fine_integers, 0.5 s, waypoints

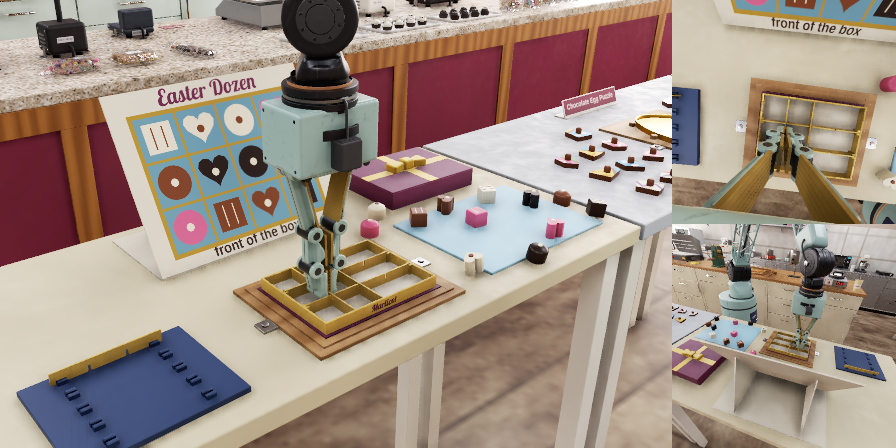R 598 -409 40, 0 0 -100, -100 1 0, 1. Base. Camera 1097 242 503, -57 -71 -42, -78 63 0
59802,-40887,3993,-22060,22321,-43,56,0,0,0

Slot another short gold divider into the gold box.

59798,-40884,3894,-22054,22316,-56,1600,-1,0,0
